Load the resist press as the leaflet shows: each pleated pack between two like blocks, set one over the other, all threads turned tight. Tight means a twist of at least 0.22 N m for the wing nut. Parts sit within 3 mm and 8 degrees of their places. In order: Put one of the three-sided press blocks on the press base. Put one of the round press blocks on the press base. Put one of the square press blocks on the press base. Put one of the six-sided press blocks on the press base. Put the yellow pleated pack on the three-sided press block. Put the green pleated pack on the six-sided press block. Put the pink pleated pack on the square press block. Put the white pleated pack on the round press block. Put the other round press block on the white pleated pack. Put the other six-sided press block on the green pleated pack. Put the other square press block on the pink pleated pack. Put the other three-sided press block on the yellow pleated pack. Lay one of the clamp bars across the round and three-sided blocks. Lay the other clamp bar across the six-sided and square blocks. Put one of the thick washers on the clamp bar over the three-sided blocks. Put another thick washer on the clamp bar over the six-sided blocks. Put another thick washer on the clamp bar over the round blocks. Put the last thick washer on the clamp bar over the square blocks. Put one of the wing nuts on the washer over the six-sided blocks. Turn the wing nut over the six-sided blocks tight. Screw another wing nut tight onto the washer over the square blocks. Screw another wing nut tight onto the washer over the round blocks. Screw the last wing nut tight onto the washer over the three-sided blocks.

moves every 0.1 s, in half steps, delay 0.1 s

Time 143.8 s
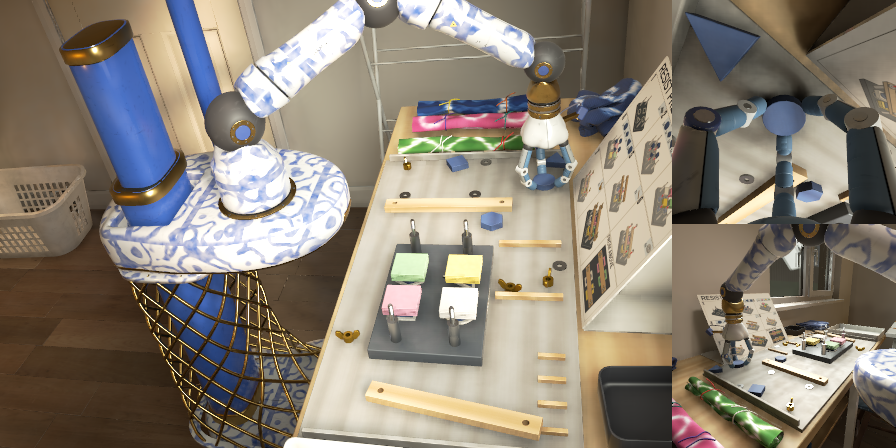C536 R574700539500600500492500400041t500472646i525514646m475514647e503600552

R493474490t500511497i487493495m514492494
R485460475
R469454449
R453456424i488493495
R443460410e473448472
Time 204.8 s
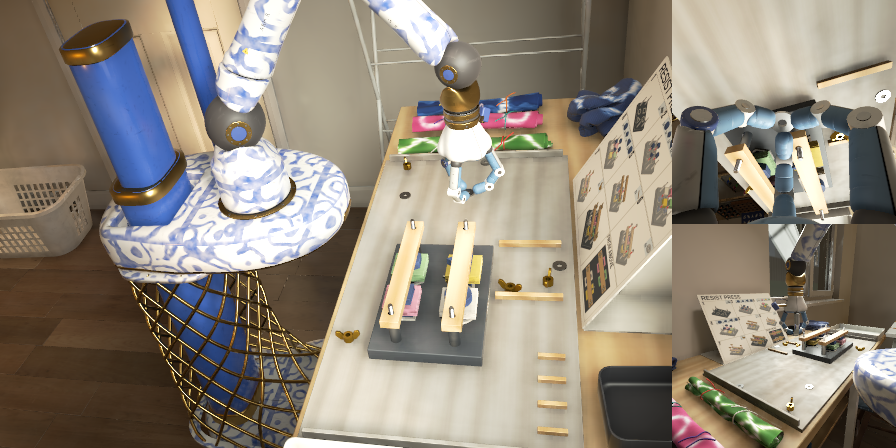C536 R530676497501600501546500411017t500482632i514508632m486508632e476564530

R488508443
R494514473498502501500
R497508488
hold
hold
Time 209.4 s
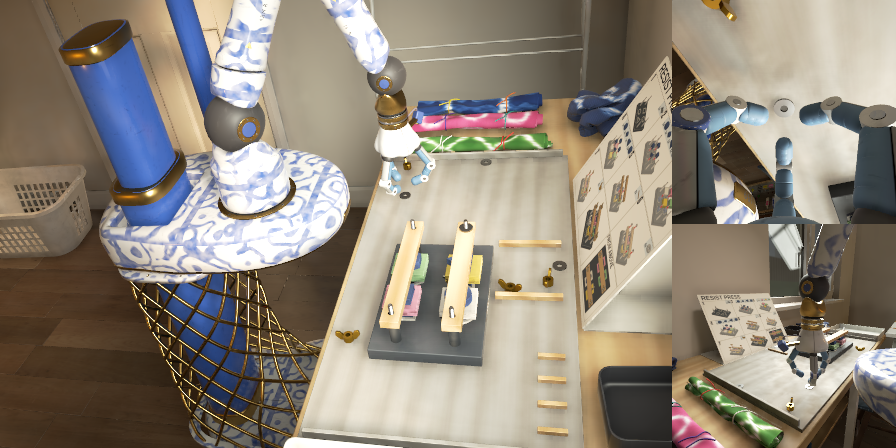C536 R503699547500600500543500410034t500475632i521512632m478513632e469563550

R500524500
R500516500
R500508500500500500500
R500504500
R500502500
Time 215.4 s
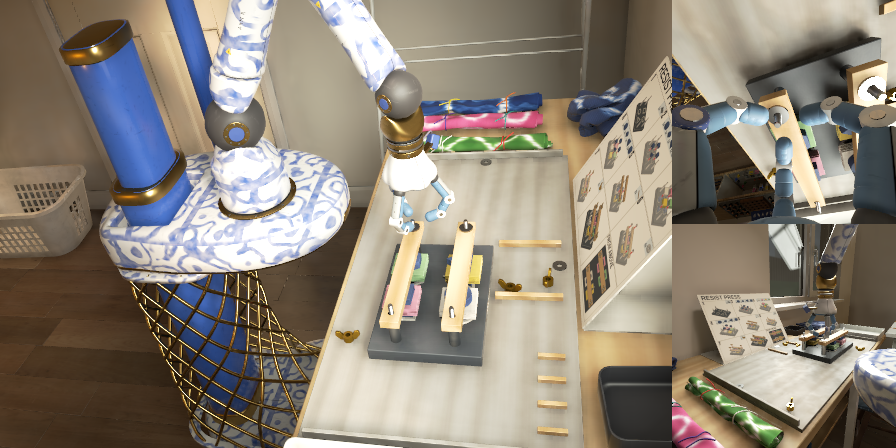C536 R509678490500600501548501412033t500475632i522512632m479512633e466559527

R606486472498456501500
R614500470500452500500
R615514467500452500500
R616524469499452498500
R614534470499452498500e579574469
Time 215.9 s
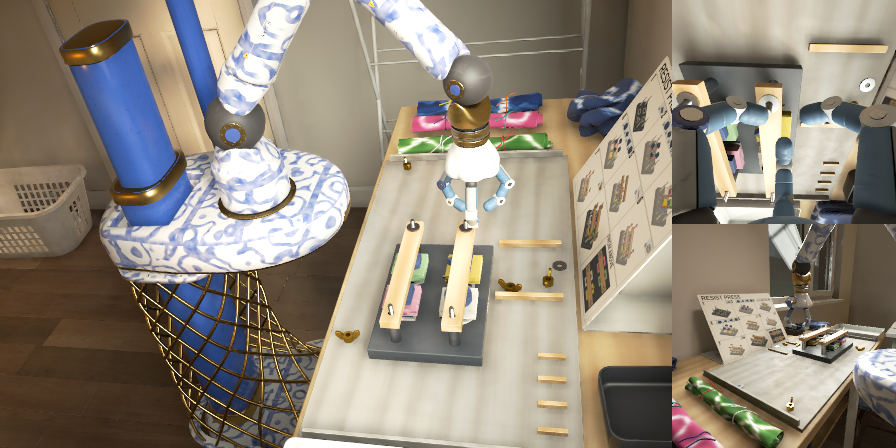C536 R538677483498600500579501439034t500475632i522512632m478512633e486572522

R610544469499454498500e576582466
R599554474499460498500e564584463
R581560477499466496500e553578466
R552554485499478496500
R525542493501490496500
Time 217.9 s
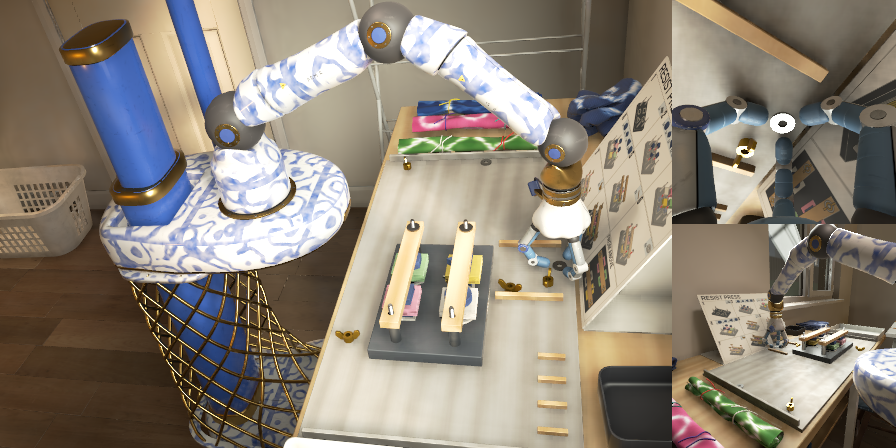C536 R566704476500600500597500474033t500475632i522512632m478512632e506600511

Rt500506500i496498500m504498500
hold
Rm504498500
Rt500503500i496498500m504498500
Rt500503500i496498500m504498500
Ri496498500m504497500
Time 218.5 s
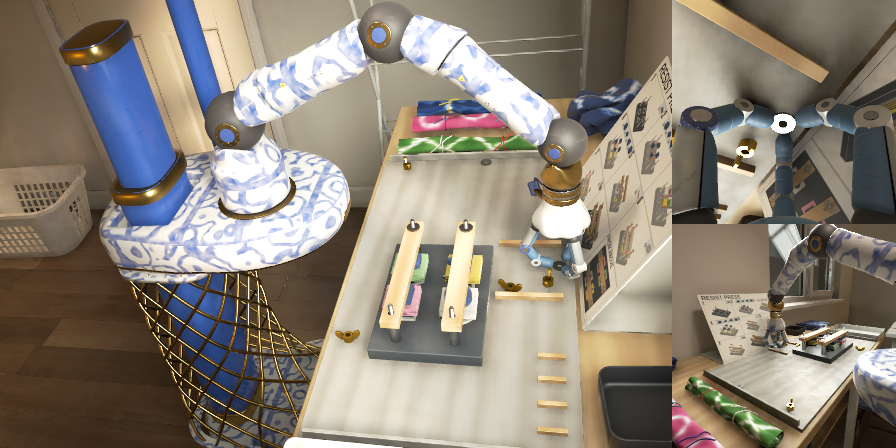C536 R566704476500600500597500474021t500482632i516509632m484510633e506600511

Rt500503500i496498500m504497500
Rt500499500i496498500m500499500
Rt500500499i499499499m502499498
Rt500502498i496498497m505497497
R498498501
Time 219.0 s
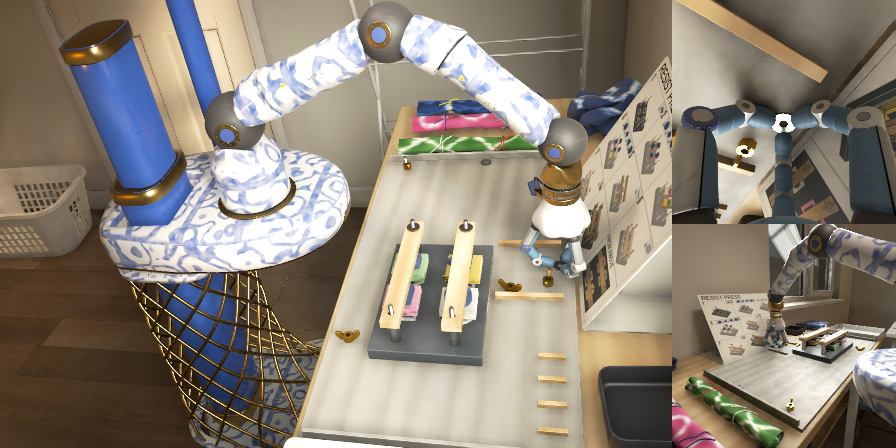C536 R566704476500600500597500474018t500483632i514508632m485508632e506600511

R498490501t500502499i498499498m503498498
R500484500
R500482500
R495476495500504500500
R484464486500512500500
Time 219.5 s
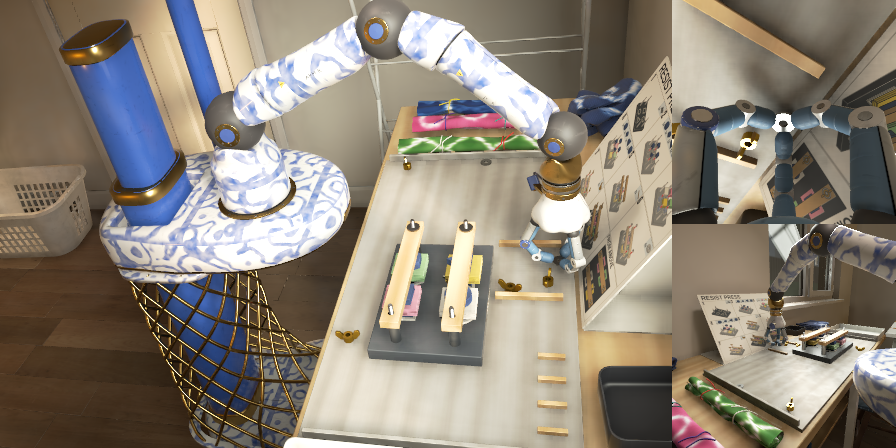C536 R565700476500600500596500473017t500483632i515508632m486508632e504597512

R465452471500526500500
R443446452500544500500i497499499
R425444440500558500500m503498498
R416446432500566500500
R411450429501568502500t500503498i496498498m504498498
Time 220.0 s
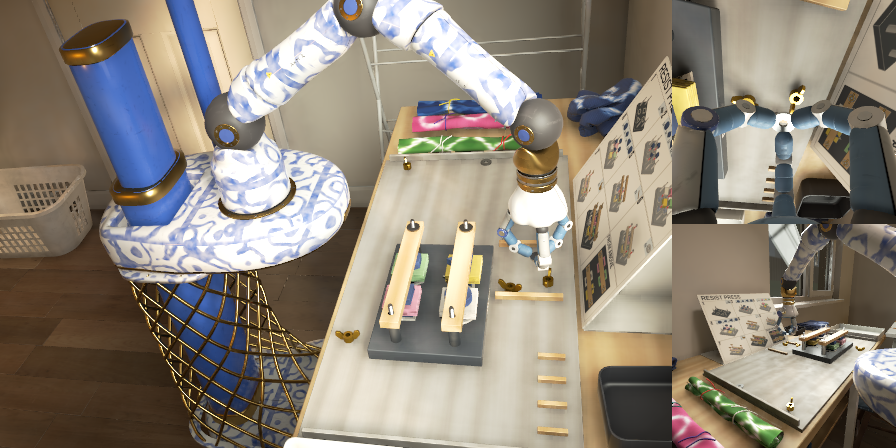C536 R550686462501600500576499435017t500483632i514508632m486508632e496585510

R411456428501568502500e472470489
R410462426500570500500e474476489
R410466426500570500500
R411472428501568502500
R416482432501566502500
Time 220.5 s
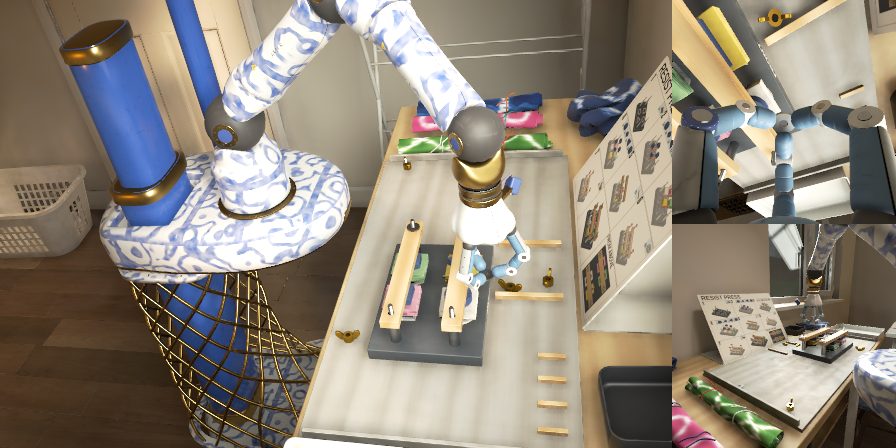C536 R525676442501600500521500402017t500483632i514508632m486508632e488578505

R433496446499552502500
R455510465498534501500
R476514482500518500500
hold
R499502498
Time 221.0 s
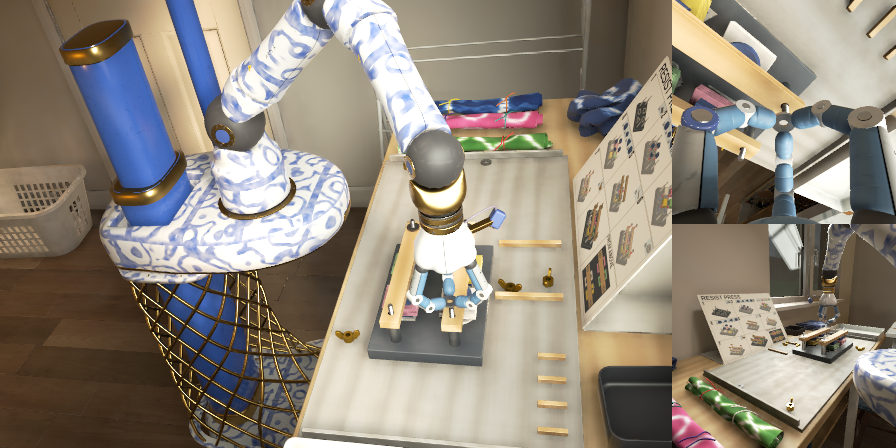C536 R515677433500600501492501400017t500483632i514508632m486508632e487579501

hold
R500500500498500501500
hold
hold
R502504499501500502500
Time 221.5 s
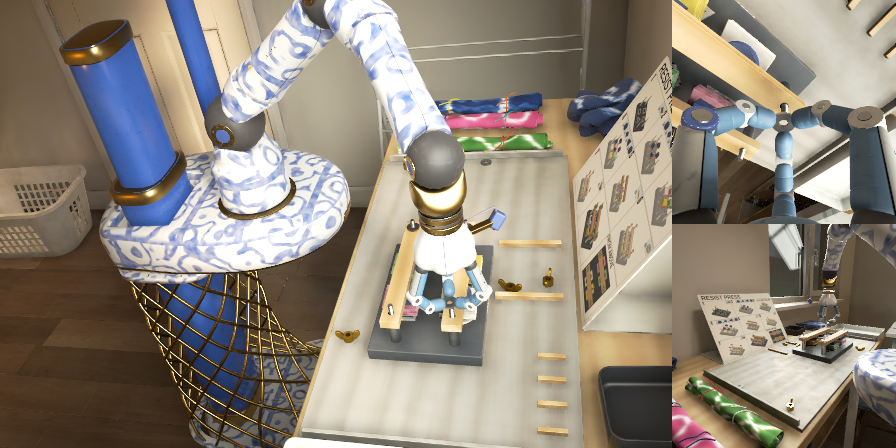C536 R515677433500600500492500400017t500483632i514508632m486508632e487579501

R502508499499500502500
R502508499
R500508500
R500508500
R500508500m504497497
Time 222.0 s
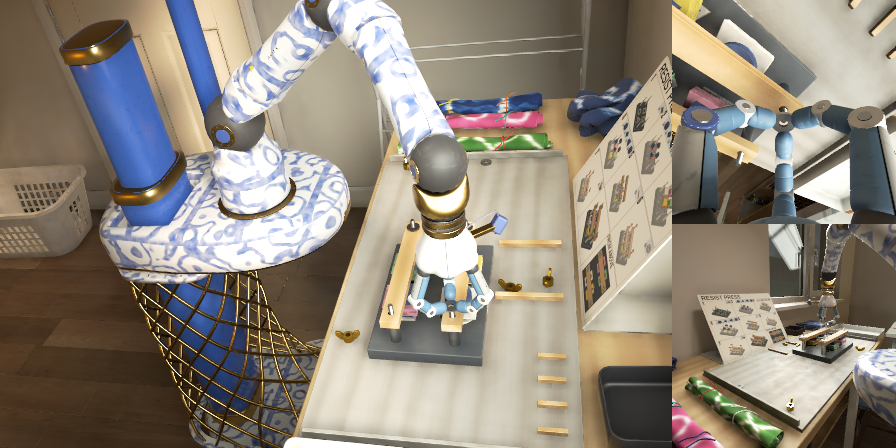C536 R515680433499600499492499400017t500483632i514508632m486508632e488580501

hold
hold
hold
R500510500t500501499i498499499m502498499
R500520500t500501500i499500500m501500500
R500518500t500499500i501501500m499501500
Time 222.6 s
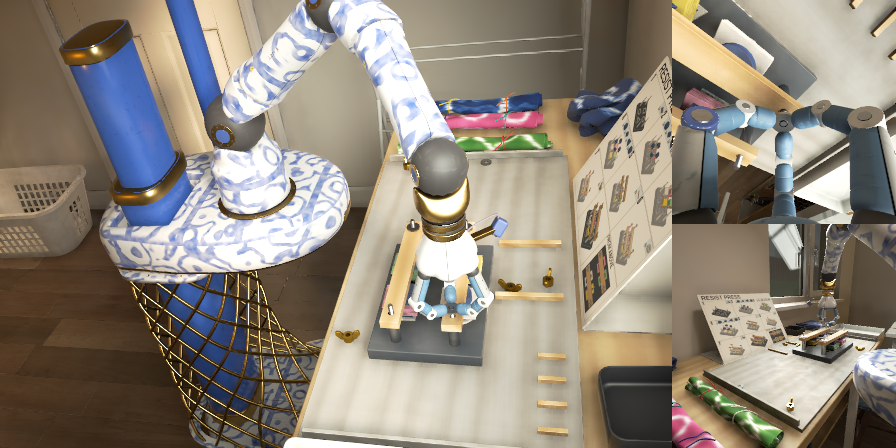C536 R515682433499600499492499400017t500483632i514508632m486508632e489581500

R500512500t500498500i502501500m498501500
Rt500497500i503501500m497501500
Rt500492500i507504500m493504500
R498496501t500488501i511507500m489507500
R499490502t500486505i514509506m485509506
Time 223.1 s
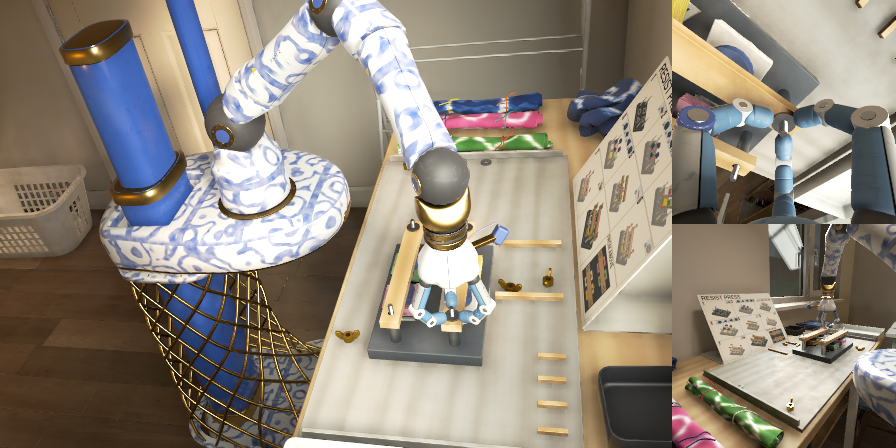C536 R515684433499600499492499400028t500477632i519511632m481511632e489582500

R502476508t500484511i516509512m484509512
R506462521500502500500t500484512i513508511m487508511
R517454551498504501500t500481509i516509508m484509508
R525456582496506501500t500483504i516509504m484509504
R532468605496506501500t500482501i517510502m483510502e487464585
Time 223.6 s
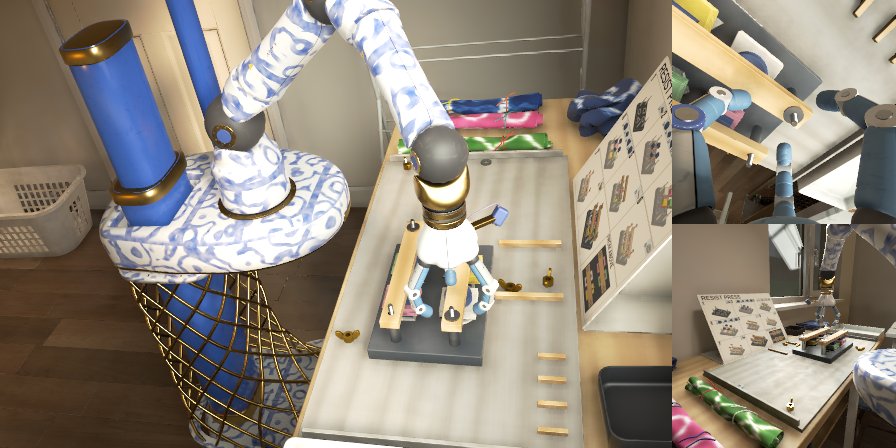C536 R517676441499600498490498401081t500450646i542524646m458524646e486574510

R535482617498506501500t500481499i517509500m484509500e485470587
R536492621498508501500t500481500i516509500m484509500e484478582
R536500619496508501500i513507499m487507499
R536506621496508501500t500491500i508505500
R536508619498508501500i503502500
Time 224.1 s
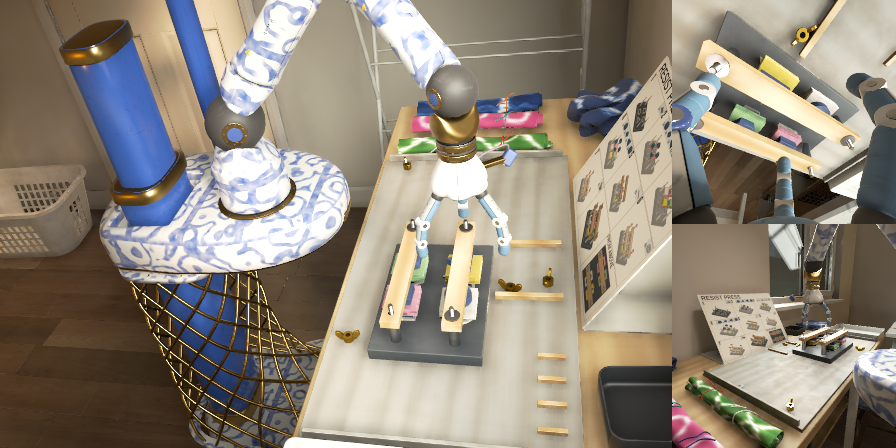C536 R526672473498600494483494402136t500424647i566538647m434538647e482569532

R536512619498508501500t500499499m499501500
R536514621498508501500t500501500
R536518619498506501500
R535520617498506499500e499520569
R535522617498508499500e501526570
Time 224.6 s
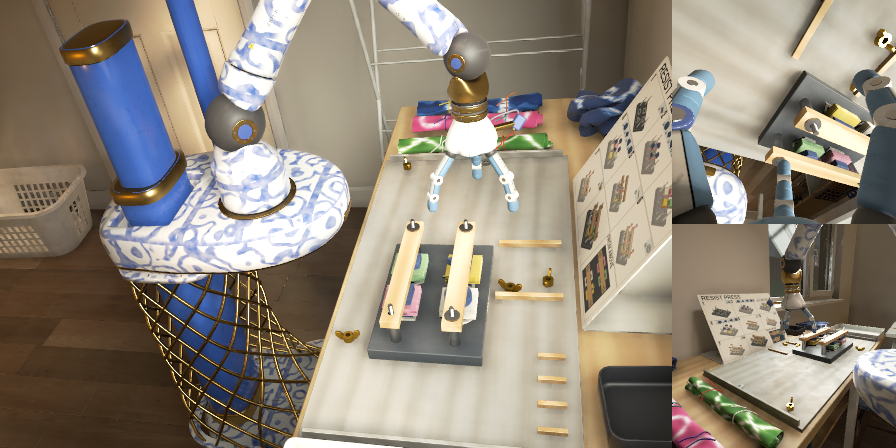C536 R535676505497600491476491403140t500422647i568539647m432539646e480571550

R536524619498508501500
R535528615498508501500
R532532614496506501500
R531536608498506501500
R529536594498506501500
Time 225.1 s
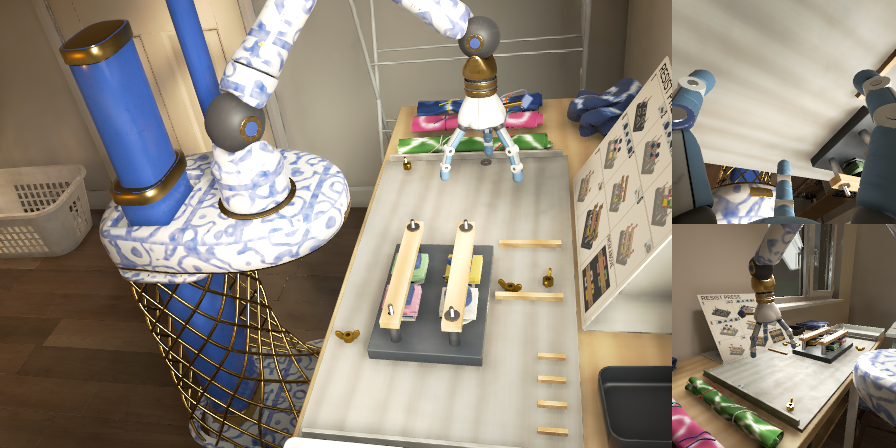C536 R544684537495599487469487406140t500422647i568539647m432539646e481581567

R520534565
R511528538499502498500
R505516517
R501506504
R499500498502500499500
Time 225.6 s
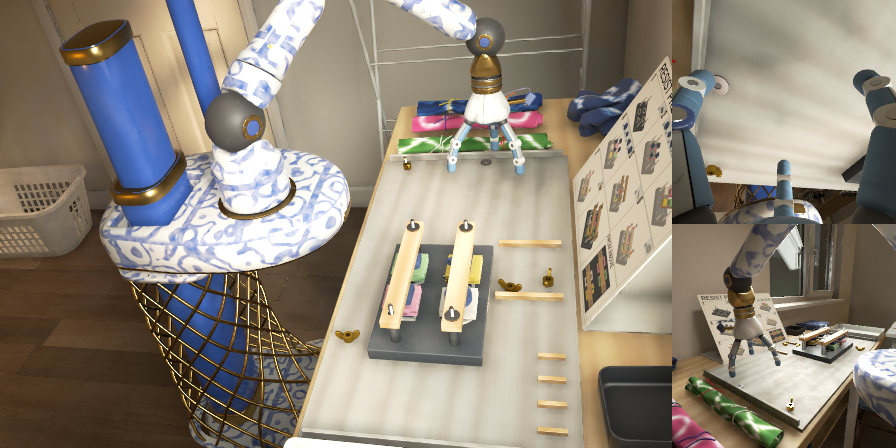C536 R548691550495599486467485407140t500422647i568539647m432539646e483587573

hold
hold
hold
R499510498
R499522498
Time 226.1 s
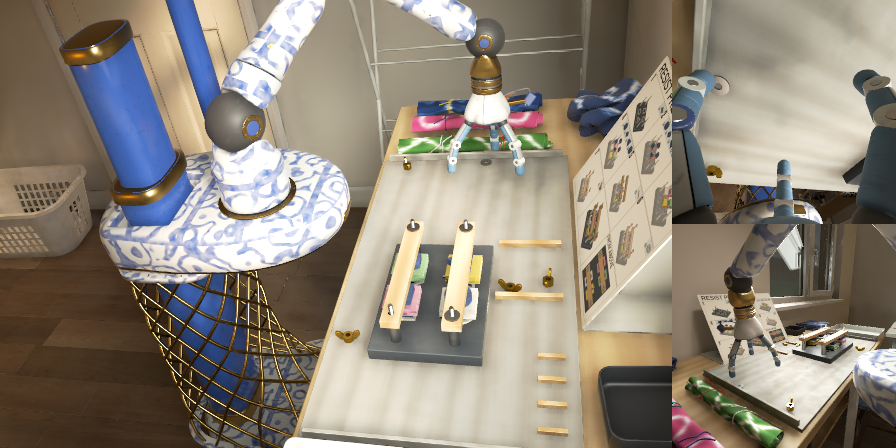C536 R548691549495599487466486407140t500422647i568539647m432539646e483587572

R500526500
R498526501
R498520501
R500510500
R496504501
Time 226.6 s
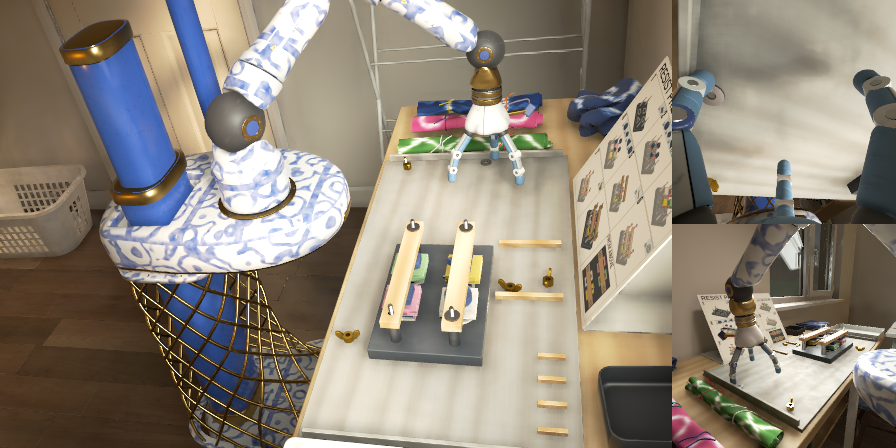C536 R548698549495599487466486407140t500422647i568539647m432539646e485590573

R490502503
R485500504
R481498505
R477498507
R476500505
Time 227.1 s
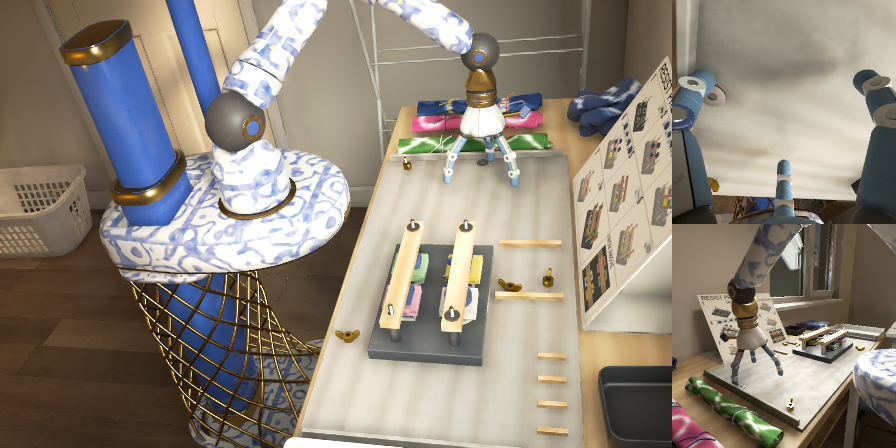C536 R544698550496599487466486407140t500422647i568539647m432539646e482588574

R475500501
R475500501
R477500498
R478500496
R478500496
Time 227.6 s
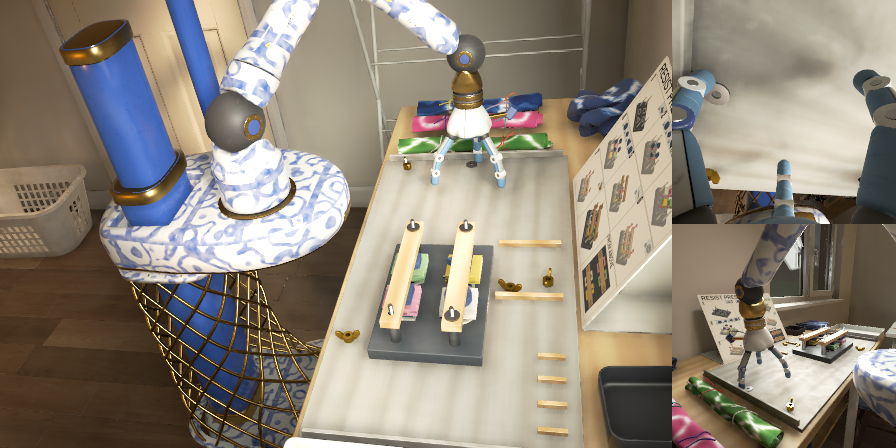C536 R538698550496599487466486407140t500422647i568539647m432539646e479584574

R477498494
R477500492
R481500491
R486500494
R491500496
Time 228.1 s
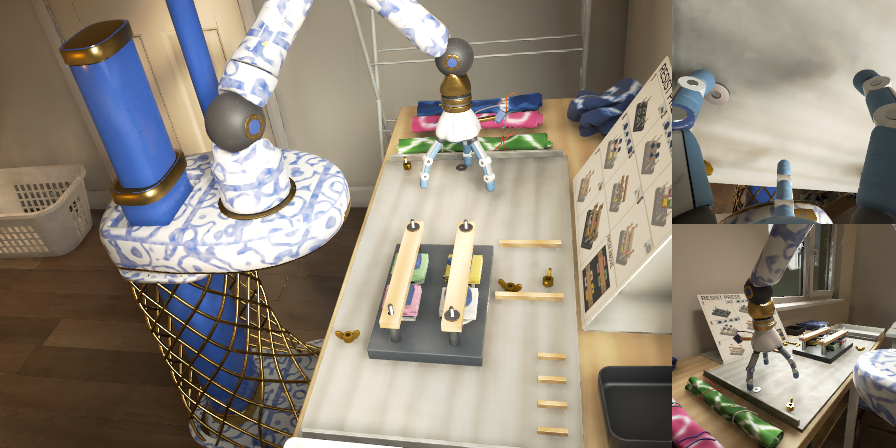C536 R532698549496599487466486407140t500422647i568539647m432539646e476582573

R498496499
R502492501
R504484501
R502474501
R500472500e486492502
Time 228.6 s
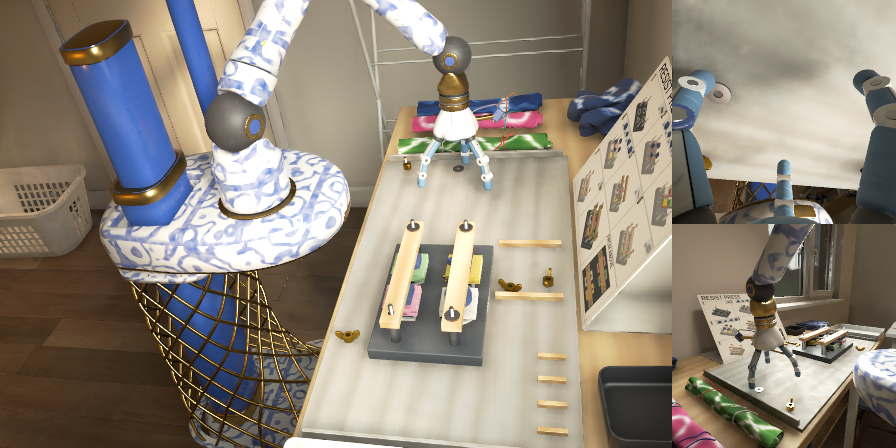C536 R532695548495599487466486407140t500422647i568539647m432539646e475580573

R500476500
hold
R500496500
hold
hold
R500492500t500505500i495497500m505497500
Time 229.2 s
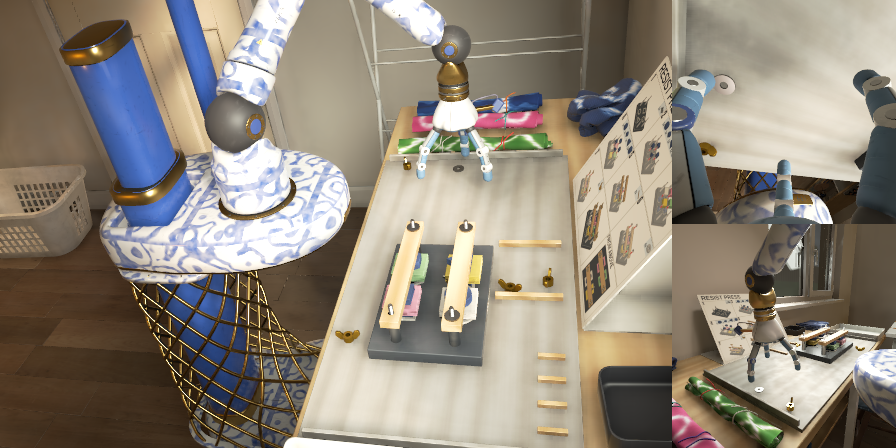C536 R532691549495599487466486407140t500422647i568539647m432539646e473579573

R500484500t500511500i490495500m510494500
R500474500500496500500t500511500i490494500m510494500
R501466504500492500500t500508500i491495500m510494500
R501460510502480499500t500505500i491494500m510494500
R501458516504466499500t500504500i490494500m510494500
